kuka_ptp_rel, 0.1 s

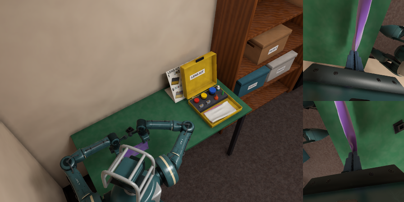R joints 87 59 -79 120 93 -98 -28, 387 -232 200, 0 0 -100, 100 -2 0, 3. L joints 101 10 -95 98 101 -86 -3, 387 -31 198, 0 1 -100, -100 0 0, 2. Torso joints 434. Base. Camera -505 91 1764, 58 -27 -77, -49 -87 -7

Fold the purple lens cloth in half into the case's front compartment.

R: PTP_REL {A1 0.02, A2 -0.08, A3 -0.01, A4 -0.01, A5 0.01, A6 -0.04, A7 0.06}
R: GRIP(4.1)
L: PTP_REL {A1 -0.01, A2 0.08, A3 0.01, A4 0.07, A5 0.00, A6 0.02, A7 -0.01}
L: GRIP(0.0)
SET_base({forward 0.0, left -4.8, turn_left -0.01})
